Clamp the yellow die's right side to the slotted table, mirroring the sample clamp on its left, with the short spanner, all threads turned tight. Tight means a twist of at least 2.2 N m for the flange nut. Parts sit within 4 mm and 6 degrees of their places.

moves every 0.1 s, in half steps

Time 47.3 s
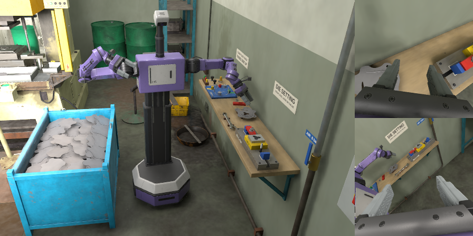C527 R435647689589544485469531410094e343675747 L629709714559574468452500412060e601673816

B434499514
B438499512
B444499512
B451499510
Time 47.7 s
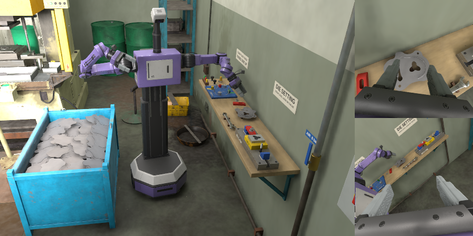C527 R432647714589544488473531409094e338675767 L625709747560574470455500411060e593673847

B458500508
B466500506
B475500506
L502502496 B484500505
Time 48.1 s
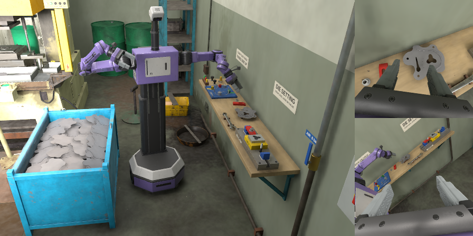C527 R430647728589544490475531408094e334675779 L622709765561574471457500410060e588673864

hold
hold
hold
hold
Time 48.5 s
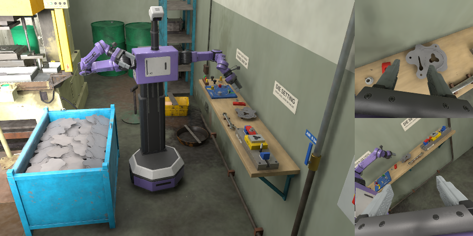C527 R430648729589544491475531408094e334675780 L622710766561574472457501409060e587673866

hold
hold
L499508508498496499500
L500522515497492497500
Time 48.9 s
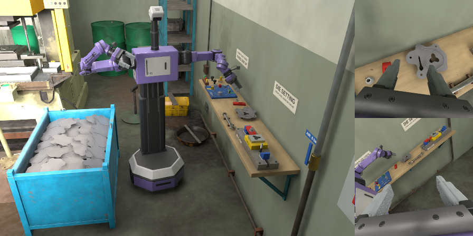C527 R430647729589544491475531408094e334675780 L622710767561574472458500409060e587673866

L499546534495484491500
L498568553493476484500
L497588572493468480500
L495598580494464478500
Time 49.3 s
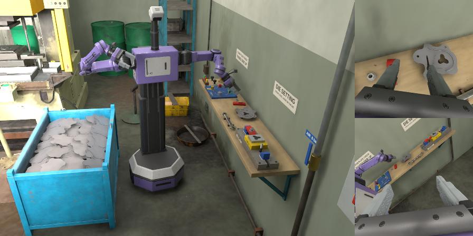C527 R430647729589544491475531408094e334675780 L621719774569569477469500405060e585674870

L495600580494464478500
L494592573496466479500
L495572559498474484500
L496550542498482488500
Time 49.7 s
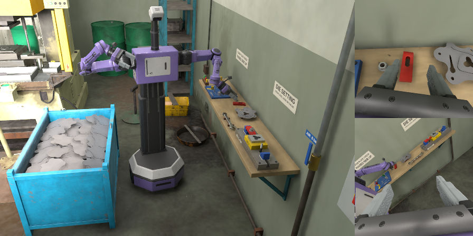C527 R430648729589544491475531408094e334675780 L621734786580560490487500401060e585673870

L498528525
hold
L500504504501498498500
hold
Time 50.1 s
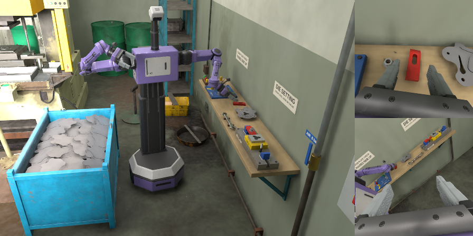C527 R430647729589544491475531408094e334675780 L620738789582557493491499400060e585673870

hold
hold
L505504498
L514508497
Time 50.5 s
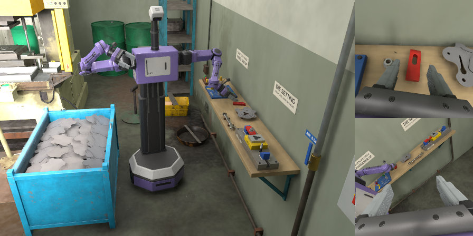C527 R430647729589544491475531408094e334675780 L621738789582557493492500400060e586673869

L528518494
L542526493
L549534492
L549540492
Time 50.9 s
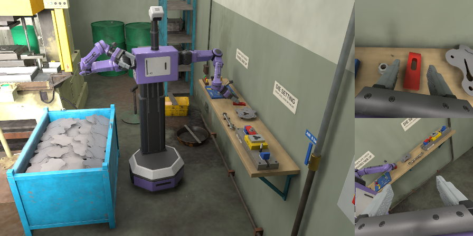C527 R430648729589544491475531408094e334675780 L627742788582557493492500400060e587673867

L535536495
L523528496
hold
L504508500
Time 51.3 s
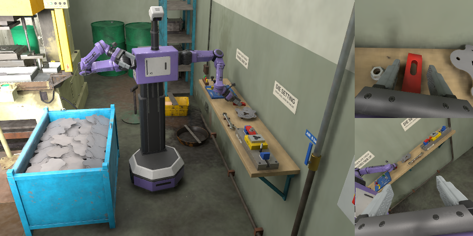C527 R430648729589544491475531408094e334675780 L631747787582557493492500400060e588674864

hold
hold
hold
L500500500501500503460
L500500500501500503460
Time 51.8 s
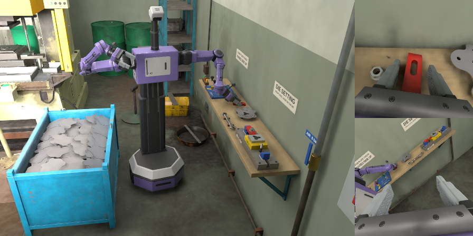C527 R430647729589544491475531408094e334675780 L631747788582557493492500400046e588674864

L500500500500500500460
L500500500500500500490
L500500500500500500490
L500500500500500500490
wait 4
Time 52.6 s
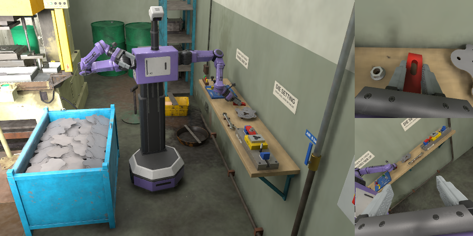C527 R430647729589544491475531408094e334675780 L631747788581558493492500400034e588674864

hold
hold
L501500498
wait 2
L501490498
L499476497
L484454487499498502500
L462438476500498504500
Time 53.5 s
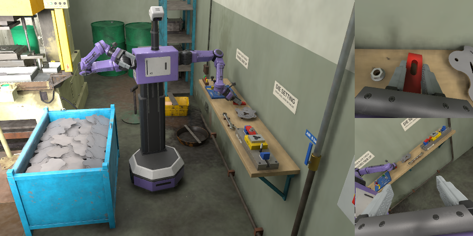C527 R431648729589544491475531408094e334675780 L631744787581558493492500400034e588674865

L435432458500494506500
L416434442501494507500
L402440432501492509500
L398444428500492511500
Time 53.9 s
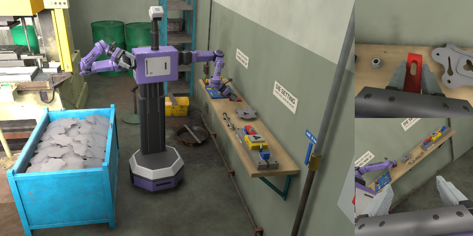C527 R430647729589544491475531408094e334675780 L619734779579561496495500400034e590673859

L396444427500492511500
L395442429500492511500
L395442429500492511500
L395442429500492511500
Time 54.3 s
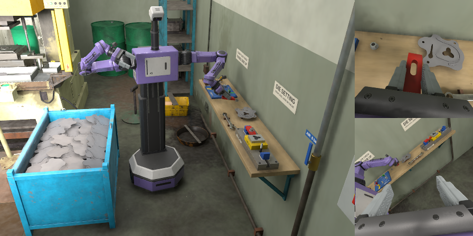C527 R430647729589544491475531408094e334675780 L603725768575566500500500400034e594670843

L402446434500492511500e500472383
L412452440501494509500e495474396
L430462454500494506500
L451474467500496504500
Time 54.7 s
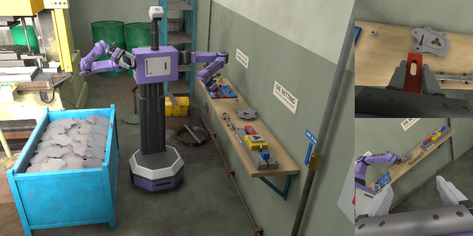C527 R430647729589544491475531408094e334675780 L588717757571570503504500400034e594665826

L473484482
L486492492499500502500
hold
hold
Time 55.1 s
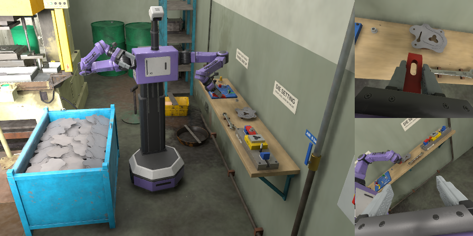C527 R430648729589544491475531408094e334675780 L585716755570571503505500400034e594664821

hold
hold
B502500499
B506500498
B511500497
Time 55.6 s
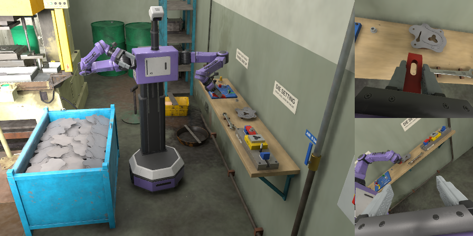C527 R430647729589544491475531408094e334675780 L585716754570571503504500400034e594664820

B515500495
B519500494
B523500492
L500498500 B527500491
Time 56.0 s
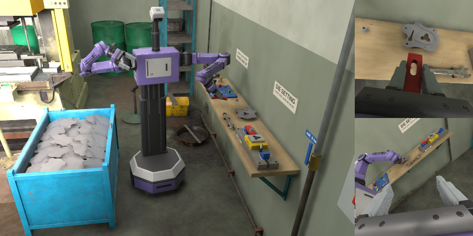C527 R431647721589544489474531409094e336675774 L586716745570571502503500400034e596664811

B532500490
B536500489
B539499487
B543499486
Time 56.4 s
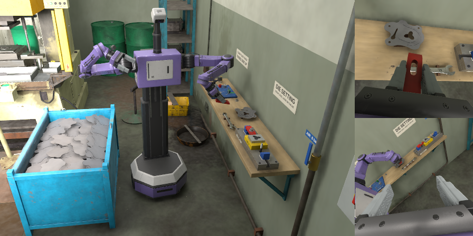C527 R432647708589544486471531410094e338675764 L588716726570571500499500400034e600664792

B547499487
B550499488
B553499486
B556499485
